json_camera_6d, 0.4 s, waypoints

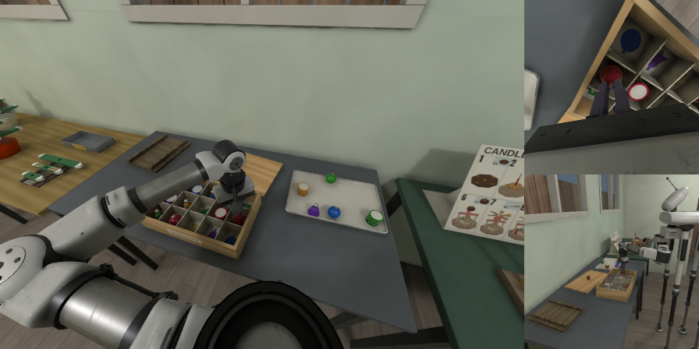R -81 117 577, 0 72 69, -89 31 -33, 11. Base. Camera 582, 0 -72 -70
{"arm": {"position": [-0.081, 0.117, 0.577], "rotation": [0.448, 0.622, -0.643, -0.894, 0.307, -0.326], "gripper": 0.011}, "base": [0.000, 0.000, 0.000]}

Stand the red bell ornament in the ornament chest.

{"arm": {"position": [-0.081, 0.140, 0.599], "rotation": [0.444, 0.632, -0.635, -0.896, 0.302, -0.326], "gripper": 0.009}, "base": [0.000, 0.000, 0.000]}
